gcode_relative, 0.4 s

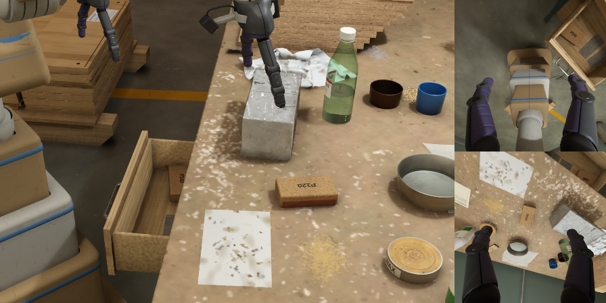R 320 -521 439, 16 -8 -98, 34 94 -2, 126, tips 0 -74 146, 0 74 147. L 284 -15 320, 0 0 -100, 0 -100 0, 126, tips 0 75 146, 0 -74 147. Camera -343 -1235 962, 52 63 -57, 78 -63 2

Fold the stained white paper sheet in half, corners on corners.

T1 G91 G1 X-54.7 Y-78.1 Z-28.2 A2.3 B-3.0 C-15.6 S126.1
